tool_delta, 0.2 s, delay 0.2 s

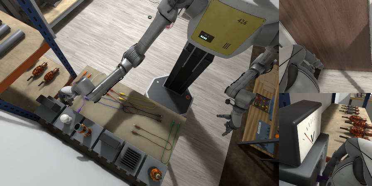R -381 845 280, -25 88 -41, -86 0 51, 0, tips 18 39 122, 20 61 123, 7 49 67, -11 46 60. L 595 872 166, -21 98 -2, -11 0 99, 74, tips 9 10 133, 17 -112 134, 7 -47 80, -11 -43 71. Base. Camera 1720, 7 92 39, 100 -8 0

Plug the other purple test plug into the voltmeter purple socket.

R500500501500500500503t500497500i499503500m500500500r500500500 L500499500500500500499t500500500i500500501m500500500r500500501 B500500501
